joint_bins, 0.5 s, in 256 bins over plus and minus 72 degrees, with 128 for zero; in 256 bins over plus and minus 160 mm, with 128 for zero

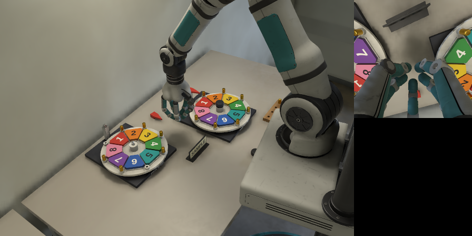R joints 16 26 117 0 37 -20, 510 -123 122, 0 0 -100, 100 7 0, 20, tips 0 -18 147, 18 -6 147, 11 14 146, -10 14 146, -17 -6 146. Torso joints 708. Base. Camera 13 726 912, 40 -67 -63, -89 -46 -7

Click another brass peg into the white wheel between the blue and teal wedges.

159 121 141 127 122 126 33 128 128 128 128 128 128 128 128 128 128 128 128 128 128 128 128 128 128 128
